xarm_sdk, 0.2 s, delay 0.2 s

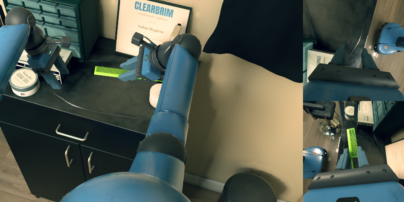R 692 -13 175, 4 73 -68, 95 19 26, 26. L 667 191 101, 8 -33 -94, -100 -5 -7, 50. Camera 14 -237 935, 61 12 -78, 28 -96 6
right.set_servo_cartesian([692.4, -13.2, 174.6, 159.4, -43.2, 115.5])
right.set_gripper_position(238)
left.set_servo_cartesian([667.0, 190.7, 100.5, -176.0, -19.2, -88.5])
left.set_gripper_position(457)

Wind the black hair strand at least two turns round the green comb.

right.set_servo_cartesian([691.8, -12.8, 175.0, 159.3, -43.2, 115.5])
right.set_gripper_position(4)
left.set_servo_cartesian([669.6, 217.9, 64.6, -179.9, -15.0, -89.4])
